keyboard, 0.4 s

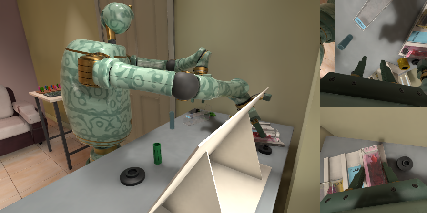R 410 339 666, 50 85 -15, -31 1 -95, 51. L 168 225 791, -16 93 -34, 90 -1 -43, 39. Base. Camera 1178, -1 30 95, 100 4 0

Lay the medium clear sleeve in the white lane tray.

R> a2 r47 w3 i1 e1 j1 L> d2 f4 w41 i8 e10 l5 z26
